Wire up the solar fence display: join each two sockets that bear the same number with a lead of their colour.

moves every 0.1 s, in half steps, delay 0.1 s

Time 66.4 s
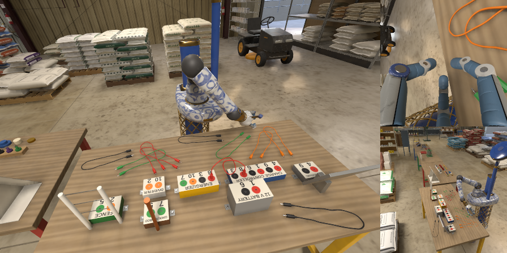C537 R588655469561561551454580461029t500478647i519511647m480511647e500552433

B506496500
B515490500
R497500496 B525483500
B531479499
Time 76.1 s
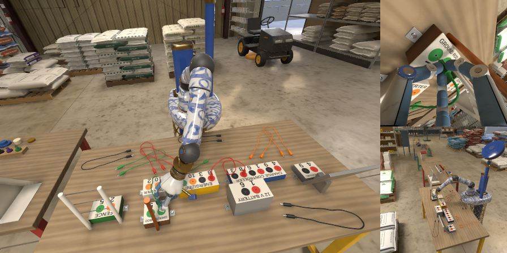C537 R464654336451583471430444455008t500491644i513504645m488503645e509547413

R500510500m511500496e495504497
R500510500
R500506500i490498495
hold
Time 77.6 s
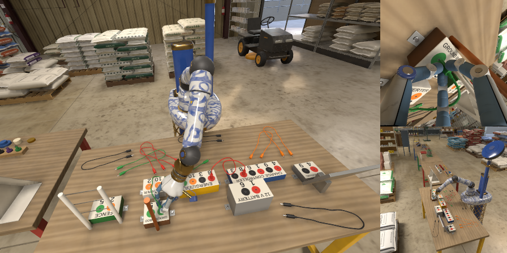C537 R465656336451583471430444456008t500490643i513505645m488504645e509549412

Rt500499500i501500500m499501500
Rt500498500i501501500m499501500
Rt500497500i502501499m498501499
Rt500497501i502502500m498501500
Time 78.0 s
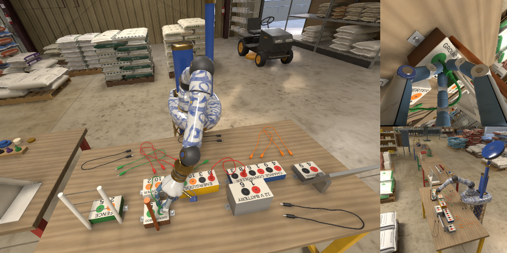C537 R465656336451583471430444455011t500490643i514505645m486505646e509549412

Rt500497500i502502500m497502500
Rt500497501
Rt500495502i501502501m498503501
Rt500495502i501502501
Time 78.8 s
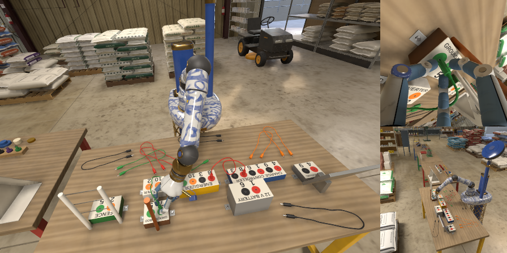C537 R465656336456586474430449450024t500480646i517509646m483510646e503547412

R493482495527472465500m499500500
R493484495526470463500
R493484495522470464500
R493484495518474464500m499501501
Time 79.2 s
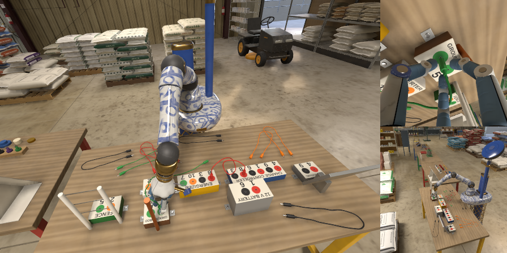C537 R464653336481597486434477429025t500480646i518510647m482510646e480547412

R494490499514482473500
hold
R500500500501498496500
Rm500501500
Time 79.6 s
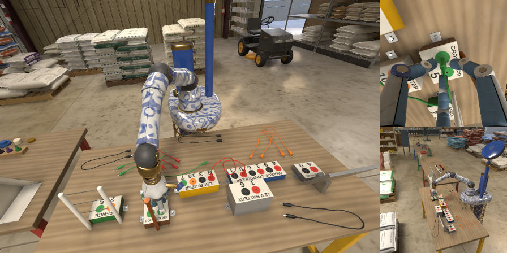C537 R463651335500600494442496419025t500480646i518510647m482510647e469553412

hold
Rt500504500i496498500m505498500
Ri495497500
R498498500t500505500m505497500
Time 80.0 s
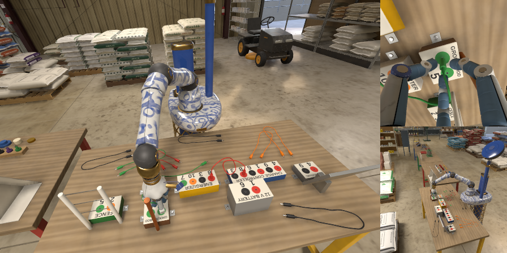C537 R464651335501600494442496419024t500480646i517510647m483510647e468553412

R498500500t500505500i495497499m505497499
Rt500504500i495497499m505497499
Rt500505500i496497500m505497500
R500504500t500505500i496498500m504498500
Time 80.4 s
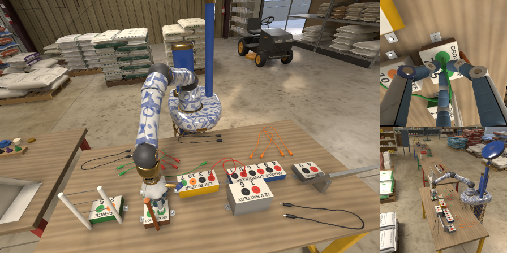C537 R463651335501600494442496419010t500487646i511506646m489506646e468553412

R500510500t500505500i496498500m505498500
R500516500t500505500i500501500m500501500
R500518500t500505500m500501499
R500522502t500504498i492496496m508496496
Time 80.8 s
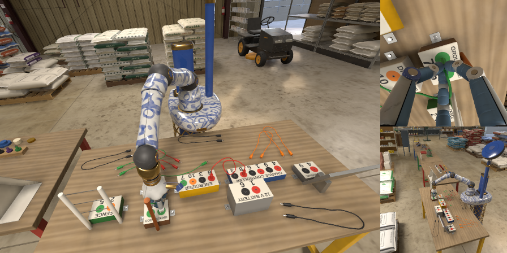C537 R463653335501600494442496419003t500492647i510505647m491505647e468554412

R502528500t500504497i490494495m509494496
R500530500
Rm509495496
R502514500
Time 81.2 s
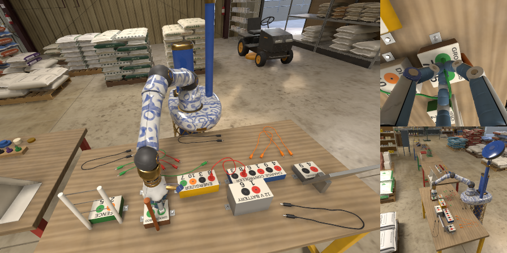C537 R463655336500600494442495419002t500492646i510504647m492504646e468555411

R502500500
R502492500
R502492500t500507497i489495495m511495495
Rt500508496i488495494m512494494
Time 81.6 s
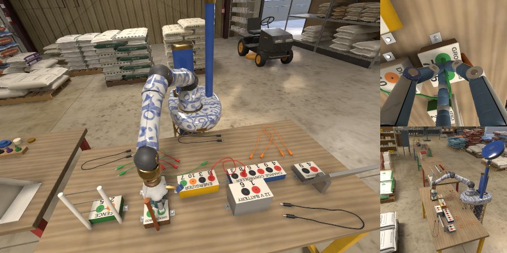C537 R463654336501600494442496419002t500492646i509504647m491504647e468555412

R500494498i487494493m513494493
Rt500509495i486493491m515493491
Rt500510495i485493491m516492491
R500500500t500511494i484493490m517492490
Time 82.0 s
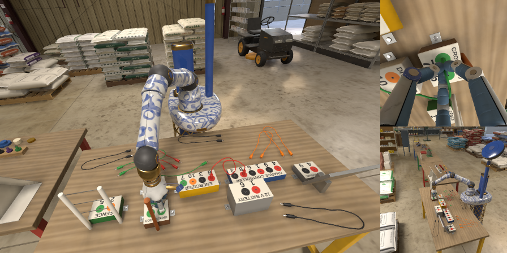C537 R463654336501600495442496419001t500493646i509503647m491503647e468555412

Rt500512493i483492489m518491489
Rt500513493i482492489m519491488
Rt500514492i481491487m520490487
Ri480491487m521490486
Rt500515491i479490486m522489485
Rt500516491i478489485m523488484
Rt500516490i477489484m524488483
hold
R500498500t500510493i484493488m517492488
R502494500t500495498i499501496m501501496
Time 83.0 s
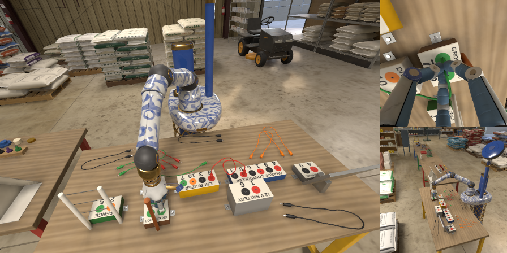C537 R463654336501600494442496419000t500493646i509503647m492503647e468555412

Rt500484500i510508499m489508499
Rt500483501i513510500m487509500
Ri513509502m487509501
Ri506504502m490507501
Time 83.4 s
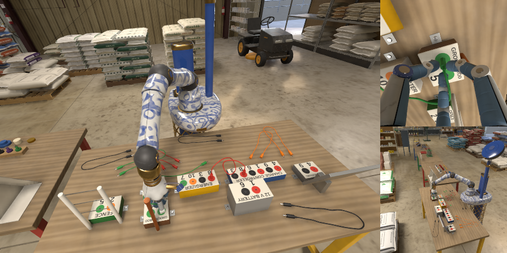C537 R464653335501600494442496419021t500480646i515508645m484508646e468554412

Ri502501501
Rm496503500
Rm498502500
R500498500m499501500
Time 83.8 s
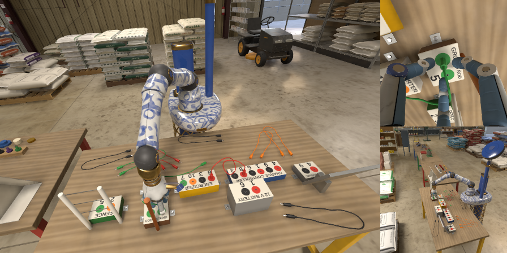C537 R464653335501600494442496419036t500475646i522512647m475514646e468554412

R500492500m501500501
R500482500
R498466500m502499501
R500452502500498500500m502499500
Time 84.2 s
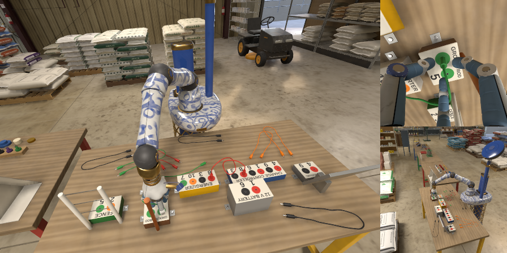C537 R464652335501600494442496419036t500475646i522512647m476514647e469553412

R508450511502492500500m502499500
R516456524502486502500
R532474545502472502500m502500500
R548492565502458502500m501499500
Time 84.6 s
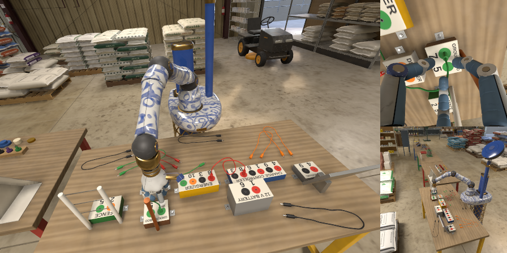C537 R465642338501600495446496416034t500475646i522512647m478513647e469546416

R558506581502450502500
R566514590502446502500
R569518594502444502500
R569520594504444501500
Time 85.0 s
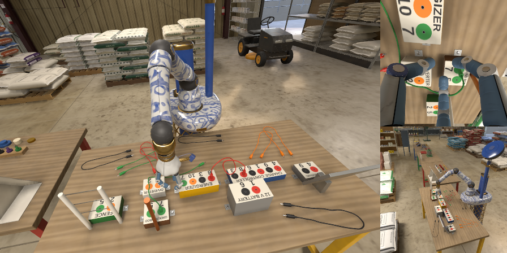C537 R477642354500600496479496402033t500475646i522512647m479512647e472534424

R569520596504444501500
R569520596504444501500e515472526
R569518594504448501500e516476522
R569520594504454501500e521480519
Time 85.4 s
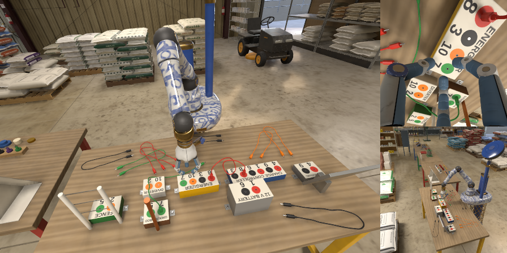C537 R492647375500600497521498402033t500475646i522512647m479512647e476526431

R566522592504460499500e529484515
R561522585504468499500e532488509
R548528565504476499500
R534534545502484500500
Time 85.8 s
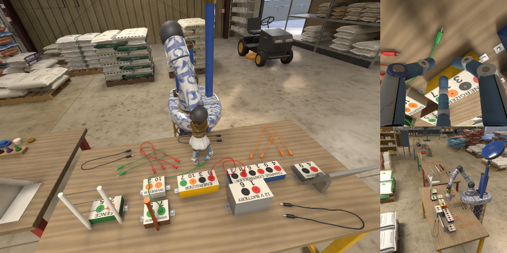C537 R506651395500600499549500413033t500475646i522512647m479512647e482522435

R518540525
R508538511
R500532502
R500520498
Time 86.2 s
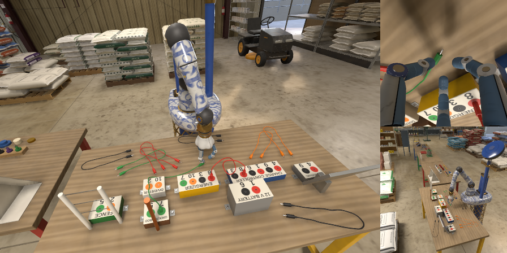C537 R510659402500600500555500417033t500475646i522512647m479512647e487524431

R500510500
hold
hold
hold
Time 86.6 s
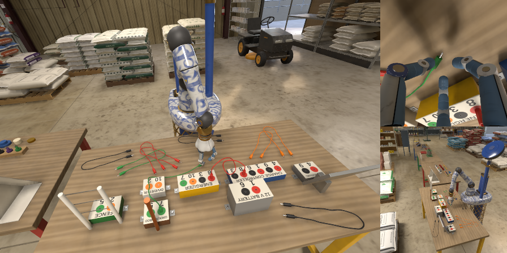C537 R510662402500600500555500417033t500475646i522512647m479512647e488526429

R489514498
R479528495500502498500
R481532495
R489530498500502500500
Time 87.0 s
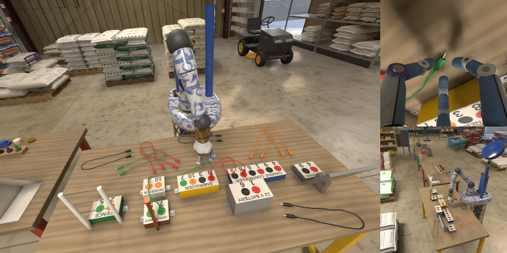C537 R508666401501600500554500416033t500475646i522512647m479512647e488528427

R496526501
R498520498
R498510500
Ri499500500
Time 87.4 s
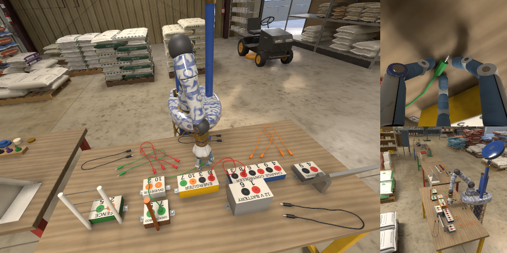C537 R507671401500600500554500416033t500475646i522512647m479511646e489531423

R500506500
hold
Rt500502500i497499500m502499500
R498502500t500508500i493496500m507497500
R498500500t500511500i490495500m510495500
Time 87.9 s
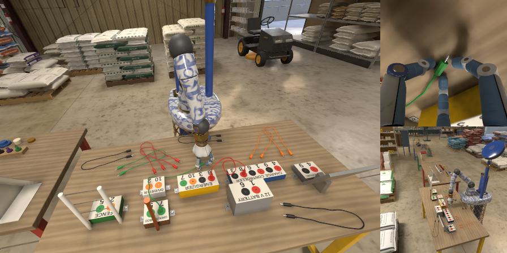C537 R507671401500600500554500416031t500476646i521511646m480511646e490531423

R500500502t500511500i490495500m510495500
Rt500502499i496498498m503498498
Rt500504496i494495495m506496495
R500502500t500507495i493493494m509493493
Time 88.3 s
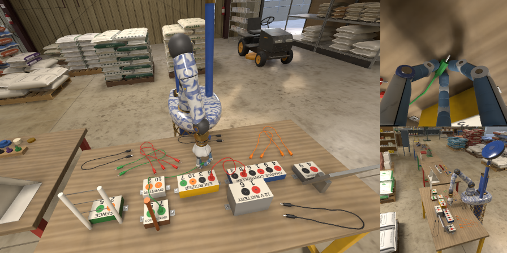C537 R507671401500600500554500416017t500483647i513509646m486509647e489531423

Rt500507496i493495495m508494495
R500498500t500508497i494495497
R500492500
R500486500
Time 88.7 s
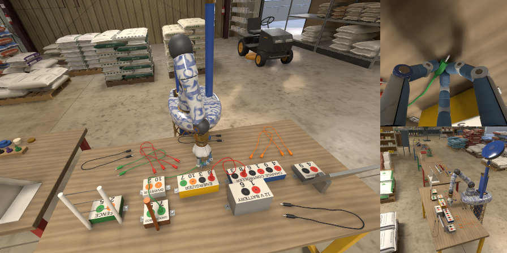C537 R507671401500600500554500416010t500483646i508507643m492507643e489531423

R497482505
R491482510
R482488523500498500500
R474498539
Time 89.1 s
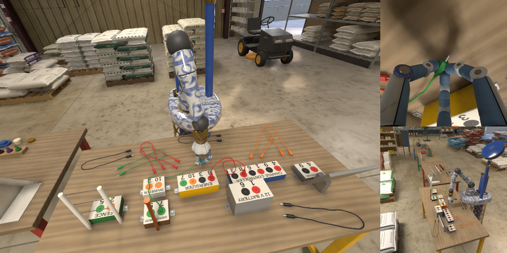C537 R505667402500600500554500416009t500483646i507507643m492507643e488529426

R472508539500498500500
R479514530500498500500
R487516516
R495514507
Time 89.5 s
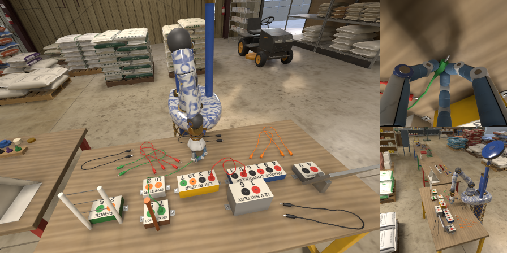C537 R500669409500600500555500417009t500483646i507507643m492507643e489527427

R500508502
hold
hold
hold
Rt500507497i499497499m502497499
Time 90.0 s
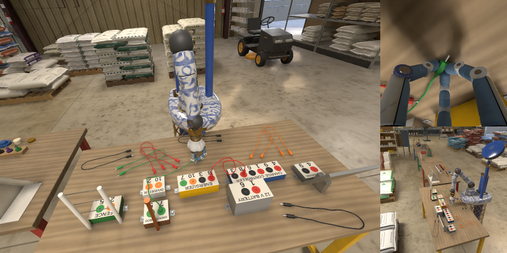C537 R500670410500600500555500417009t500483646i507507643m492507643e490528426

Rt500502498i504500501m497500501
Rt500497500i510503503m491503503
Rt500495500i511504503m489504503
Ri510504503m489504503
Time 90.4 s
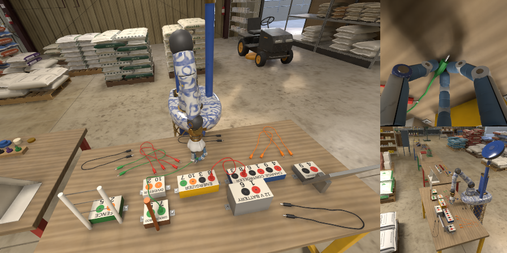C537 R500670410500600500555500417017t500481646i513509645m488509645e490528426

Rm494502502
Ri502501501m498501501
hold
R500494500i499499500
R500484500
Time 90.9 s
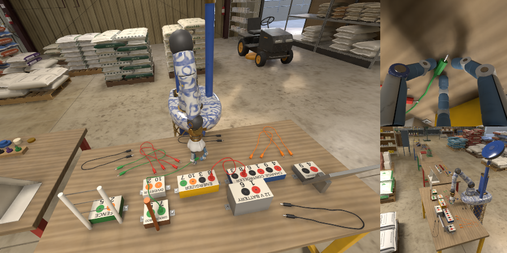C537 R500670410500600500555500417030t500478646i520512647m480511647e490528426

R498466498504506497500
R495444497507518491500
R491422495511534484500
R491406493521550478500
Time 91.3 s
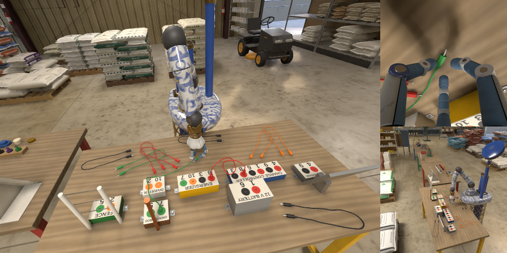C537 R500663409503600502550500414029t500478646i519511647m480511647e481524432

R490408491530560475500
R490424490536568474500
R490450490542570475500e437522511
R490476490547568476500
